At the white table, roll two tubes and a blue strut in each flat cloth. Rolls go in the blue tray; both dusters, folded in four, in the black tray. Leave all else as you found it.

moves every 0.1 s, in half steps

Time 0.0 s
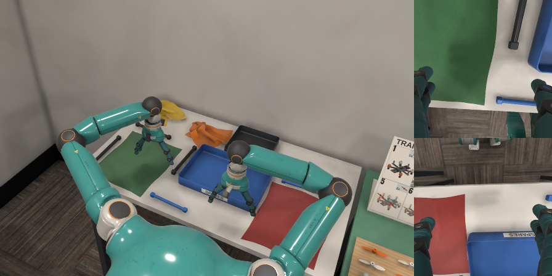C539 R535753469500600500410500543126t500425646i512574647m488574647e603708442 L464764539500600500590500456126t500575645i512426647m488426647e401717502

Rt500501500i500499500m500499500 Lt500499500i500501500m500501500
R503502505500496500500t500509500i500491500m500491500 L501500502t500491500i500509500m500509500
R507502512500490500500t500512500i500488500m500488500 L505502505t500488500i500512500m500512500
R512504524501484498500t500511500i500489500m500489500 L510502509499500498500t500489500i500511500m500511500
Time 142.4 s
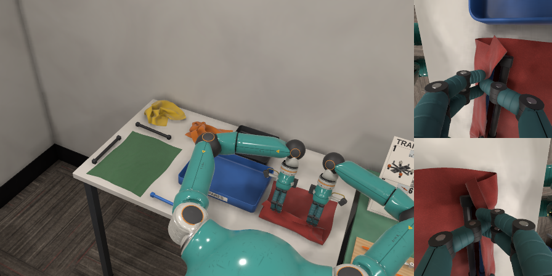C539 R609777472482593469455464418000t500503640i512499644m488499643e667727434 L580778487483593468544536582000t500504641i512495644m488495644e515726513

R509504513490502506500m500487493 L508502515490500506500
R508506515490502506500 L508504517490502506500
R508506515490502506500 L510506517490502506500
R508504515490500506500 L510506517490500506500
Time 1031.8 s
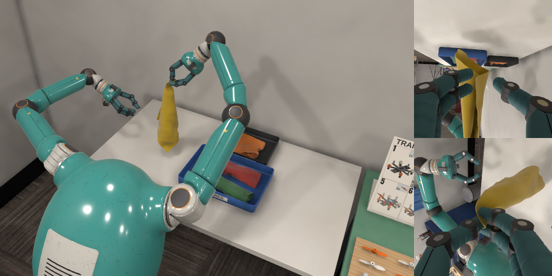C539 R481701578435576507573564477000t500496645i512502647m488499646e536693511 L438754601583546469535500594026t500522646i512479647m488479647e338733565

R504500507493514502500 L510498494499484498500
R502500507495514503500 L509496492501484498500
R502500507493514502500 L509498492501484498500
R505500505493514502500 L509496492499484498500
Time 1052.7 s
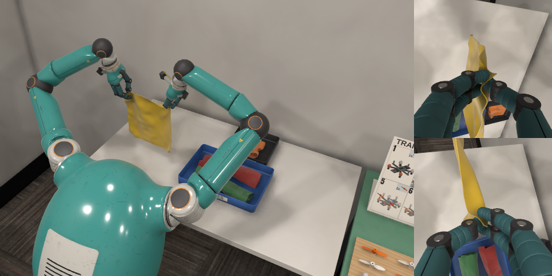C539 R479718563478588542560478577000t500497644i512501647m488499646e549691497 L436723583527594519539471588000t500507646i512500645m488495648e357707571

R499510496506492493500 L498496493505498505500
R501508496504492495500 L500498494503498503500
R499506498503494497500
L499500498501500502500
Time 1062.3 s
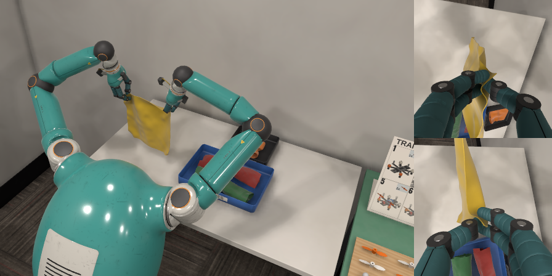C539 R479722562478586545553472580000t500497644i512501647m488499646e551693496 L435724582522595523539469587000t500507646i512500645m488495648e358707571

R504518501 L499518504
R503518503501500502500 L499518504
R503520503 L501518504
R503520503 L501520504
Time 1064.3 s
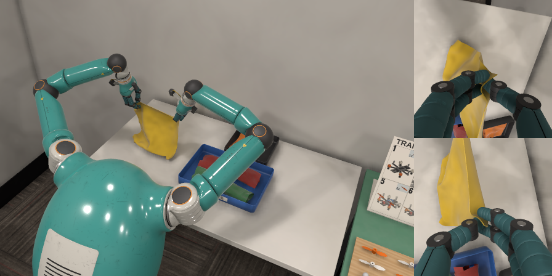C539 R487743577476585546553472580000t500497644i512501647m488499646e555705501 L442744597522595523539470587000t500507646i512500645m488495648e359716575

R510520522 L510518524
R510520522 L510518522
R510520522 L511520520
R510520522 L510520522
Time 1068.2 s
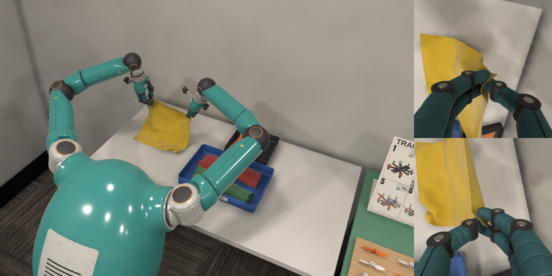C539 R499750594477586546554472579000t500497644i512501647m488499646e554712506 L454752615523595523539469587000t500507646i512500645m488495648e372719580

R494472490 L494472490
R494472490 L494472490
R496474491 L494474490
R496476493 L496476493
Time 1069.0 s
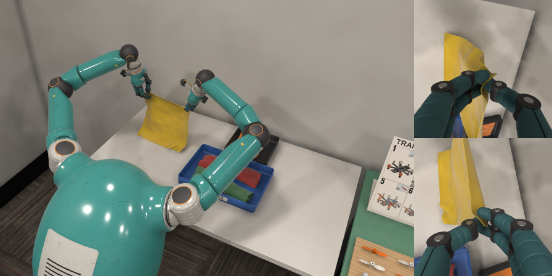C539 R497739590476586546554472579000t500497644i512501647m488499646e553707504 L452740611522595523539469587000t500507646i512500645m488495648e372715579

R499492498 L499492498
hold
hold
hold
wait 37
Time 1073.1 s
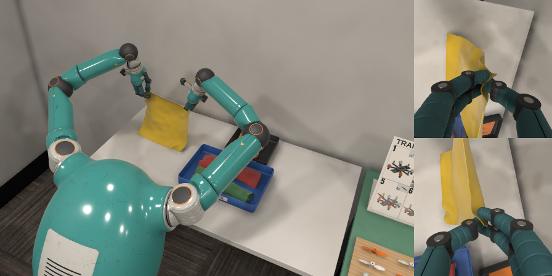C539 R497738590476586546554472579000t500497644i512501647m488499646e553707504 L451739611522595523539469587000t500507646i512500645m488495648e372715579

R503502505 L503504505
R506506510 L506508510
R507512512 L507510512
R506514514e496502505 L506512514
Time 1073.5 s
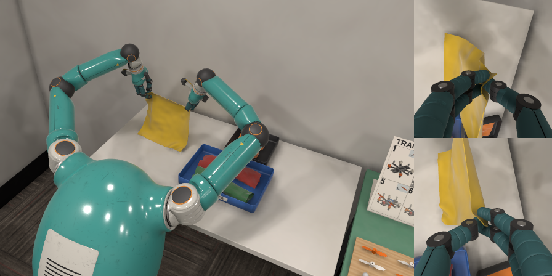C539 R498740592476586546554472579000t500497644i512501647m488499646e553708505 L453741613522595523539469587000t500507646i512500645m488495648e373715580

R508514515e496502505 L506514516
R510514515 L508514517
R510518515 L508516517501500498500
R510518517 L508518517
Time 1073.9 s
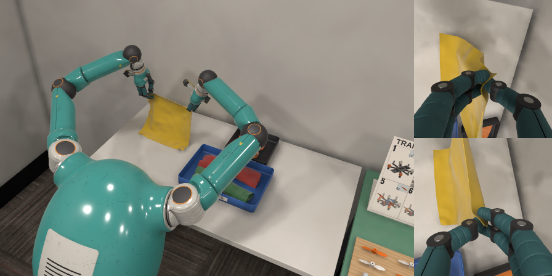C539 R500743596476586546554472579000t500497644i512501647m488499646e552709506 L454744616523595523539469587000t500507646i512500645m488495648e375717580

R508518517 L508520517
R508520517 L509520519
R508524515 L509522519
R508524515 L508522517
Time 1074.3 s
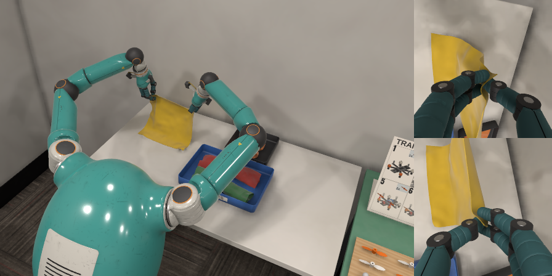C539 R502748599476586546554472579000t500497644i512501647m488499646e551712508 L456749620523595523539469587000t500507646i512500645m488495648e376719581

R508524517 L508524517
R508524515 L508524517
R507526512 L508524515
R505526512 L506524514
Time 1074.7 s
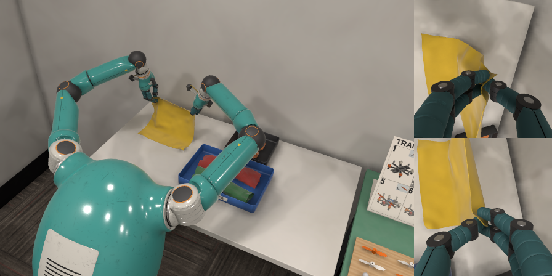C539 R503753602476586546554472579000t500497644i512501647m488499646e551715510 L458754623523595523539469587000t500507646i512500645m488495648e378721582

R504526509 L505526512
R504524507 L504524509
R503522505 L504522507
R503524505e502508499 L504522507
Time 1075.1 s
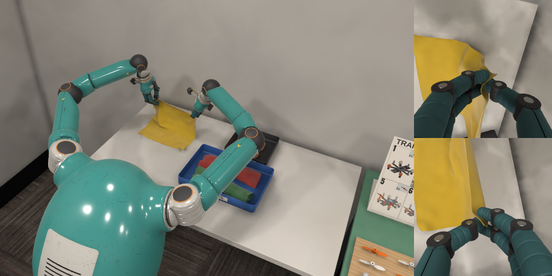C539 R504758604476586546554472579000t500497644i512501647m488499646e551718511 L459759625523594523539469587000t500507646i512500645m488495648e379724583

R503522505e499504502 L502522507
R501520502 L503520505
R500518500 L501516504
R502516501 L501514502
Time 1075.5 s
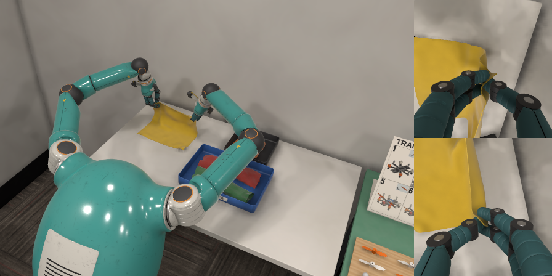C539 R504762604476586546554472579000t500497644i512501647m488499646e551719511 L459763626523594523539469587000t500507646i512500645m488495648e379726583

L499510502
hold
hold
hold
R500500500
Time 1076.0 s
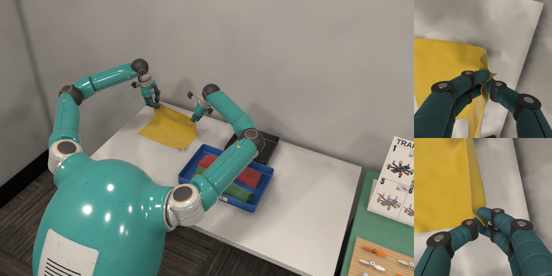C539 R504763604476586546554472579000t500497644i512501647m488499646e551720511 L459764626523594523539469587000t500507646i512500645m488495648e379727583

hold
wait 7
R500500500500498500500
R499500498502496499500 L497500495502500501500
R495500495505496497500 L494502492504500499500e484490498
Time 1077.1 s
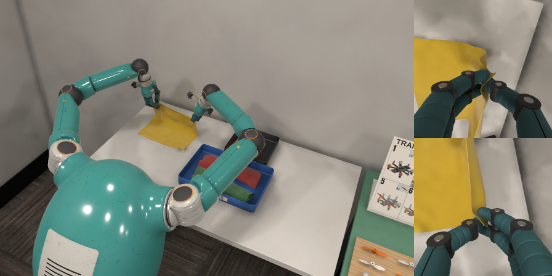C539 R504763604476585546553472580000t500497644i512501647m488499646e551720511 L459764626523594524539469587000t500507646i512500645m488495648e379726583

R496500491505494495500 L493502490507502498500e476492495
R494502490505492495500 L493500488507502498500e478498498
R494504490507492496500 L491504487507502498500
R493504490507492496500 L491504487507502498500
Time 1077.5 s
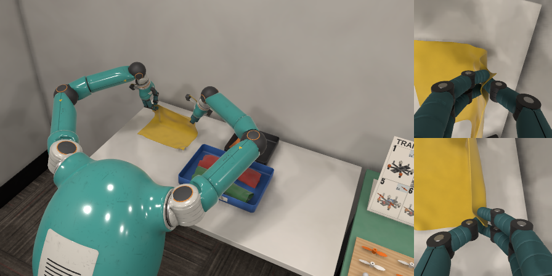C539 R503763603477584549548466581000t500497644i512501647m488499646e553720509 L458765624525593528539464584000t500507646i512500645m488495648e374726582

R493504488508492494500 L489504487507502498500
R494504486508492494500 L490506485507502498500
R492504485508492494500 L490506485509502496500
R490506485508492494500 L490508485509500498500
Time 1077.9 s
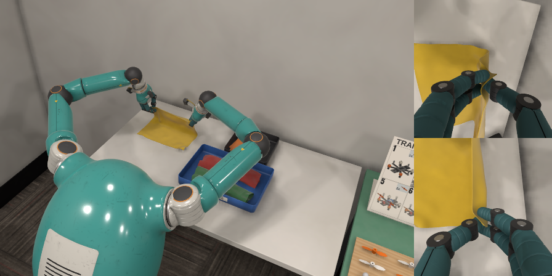C539 R502764600477582552543460581000t500497644i512501647m488499646e556720507 L456766621527591532540459582000t500507646i512500645m488495648e368726581

R490506485508494494500 L488508484507498498500
R490508483509496496500 L490510483507500498500
R488510482509498498500 L488512484507500496500
R489514480509500498500 L490514483507500496500
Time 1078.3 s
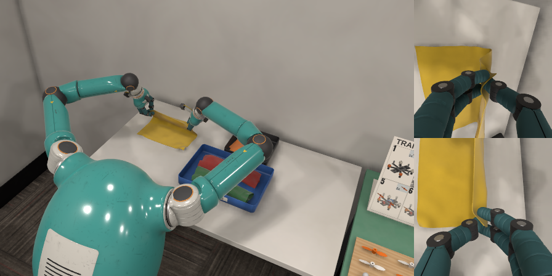C539 R499766596478579557538453580000t500497644i512501647m488499646e558720504 L453768617529588539539452579000t500507646i512500645m488495648e363727579

R487514480509500496500 L488514484509498498500
R487514480509498496500e507500491 L490512485509500498500
R488514482507498498500e507498491 L490514485507500498500
R490516483507500498500 L490516485507500498500
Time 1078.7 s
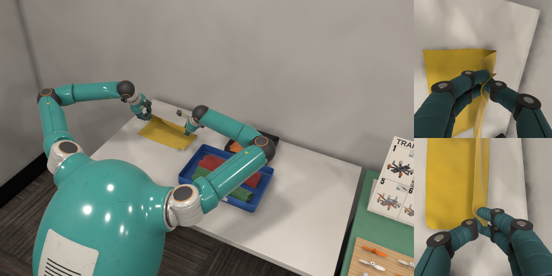C539 R496769592479576562537447577000t500497644i512501647m488499646e560720502 L451771614530585544537447576000t500507646i512500645m488495648e359727577

R490518485509500496500 L491516487507498498500
R490520485509498496500 L492518485507498498500
R492516485507498498500 L491518487507500498500
R492518485507500498500 L491518487507500498500
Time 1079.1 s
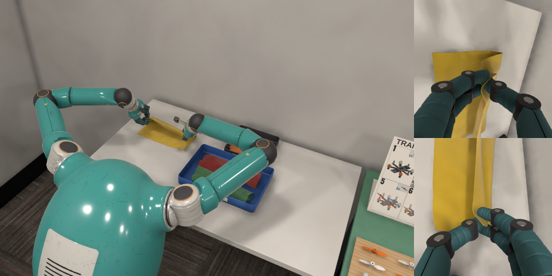C539 R494773589481572566535442573000t500497644i512501647m488499646e561723501 L449774611532582549536442573000t500507646i512500645m488495648e356728576

R491518487507500498500 L493518490507500498500
R493518488507498498500 L494516490
R494518490505498497500 L494516490504500499500
R494518490505500497500 L496516491504500499500
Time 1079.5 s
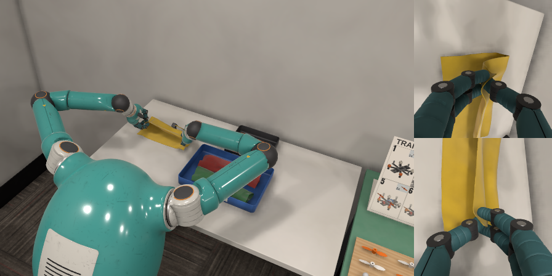C539 R493776586481569570534438571000t500497644i512501647m488499646e562726501 L448778609533579552535439571000t500506646i512500645m488495648e354730575

R494516492 L495516495503500497500
R496516493504500499500 L495516495502500499500
R496516493e502506499 L495514495502498499500
R498516493502500499500 L497514495502500499500
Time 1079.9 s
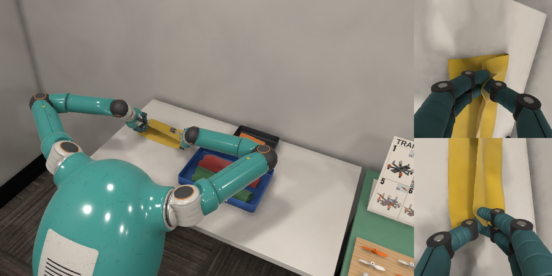C539 R492780585482567572534436569000t500497644i512501647m488499646e562729501 L447781607533577554534437570000t500506646i512500645m488495648e352731574

R499512498502500499500 L497512495502500499500
R497510497502500499500 L499510498502500499500
hold
hold
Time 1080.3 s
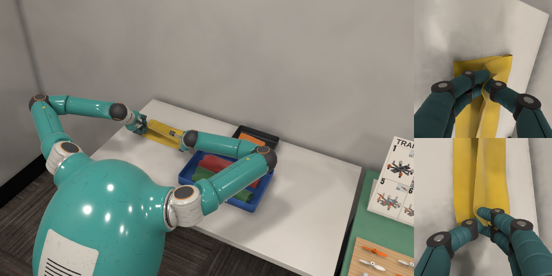C539 R491782584483567573533435568000t500497644i512501647m488499646e562730501 L447783607534576555534436569000t500506646i512500645m488495648e352732574

R500500500 L500500500
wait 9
R502498501502500499500 L499500498502500499500
R502496501503500497500 L499500498504500499500
R499496498504502495500 L497502495505500497500
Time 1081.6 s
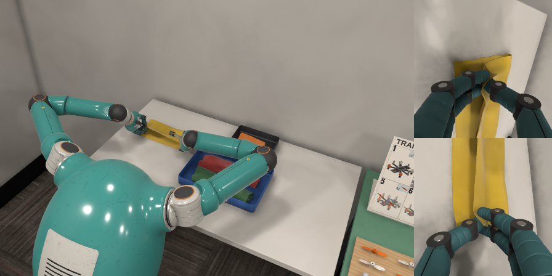C539 R492782584484566574532433567000t500497644i512501647m488499646e562730501 L446783606535575556533434567000t500506645i512500645m488495648e351733574

R497498495504504495500t500523486i500480488m500483490 L497502495505500497500t500474484
R497500495504502495500t500516490i500486492m500489493 L499498498507500498500t500481489i500510495m500517491
R501500498504502495500t500505497i500497497m500499498 L501494502507500498500t500493496i500500499m500506496
R502498501t500491501i500511500m500513501 L503494505t500506500i500488502m500493499
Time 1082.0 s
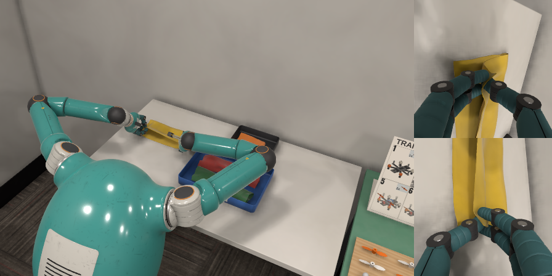C539 R491782584488565575531430565000t500497644i512502646m488500645e562731502 L446783606536572559532431564000t500507645i512499645m488494648e350733573

R501496502t500495501i500507500m500508501 L501496504t500503500i500491502m500497499
R503494505t500484502i500516500m500518502 L501496504t500511500i500485501m500489499
R503494505t500486504i500509500m500515503 L503494505t500505501i500494501m500495500
Rt500478504i500512499m500524503 Lt500507500i500493500m500493500
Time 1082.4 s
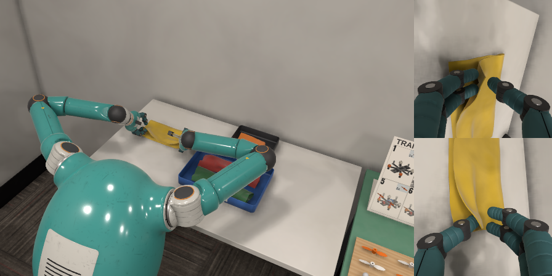C539 R492780584488564576531430564012t500485645i512515646m488514646e561730502 L447782607536572559532431564012t500515646i512486647m488487646e351733573

Rt500492501i500504500m500509501
R500500500t500498500i500501500m500502500
Rt500503500m500497500 L499500498
R497500497 L497500495e501490498
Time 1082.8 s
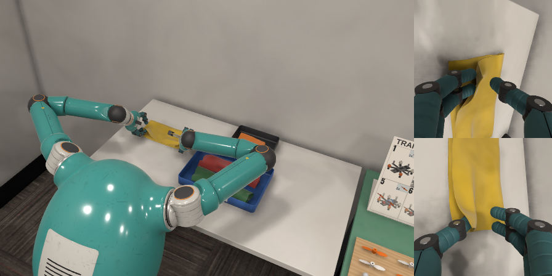C539 R492780584488565575531430565021t500480646i512518646m488519647e561730502 L447782607536572559532431564017t500518645i512483647m488483647e351733573

R496500493m500498500 L496498493
R495500488 L496498491
R494500486 L494502486
R492496485 L492496483
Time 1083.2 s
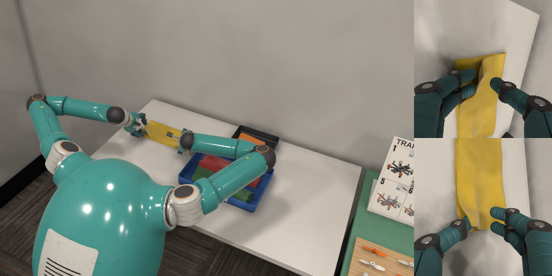C539 R490780582488565575531430565019t500482646i512517646m488517647e562730502 L446781604536572559532430564018t500518645i512483647m488483647e350731573

R490496483 L491496481
R491496479 L489496480
R491494479 L489494480
R491490481 L491490481
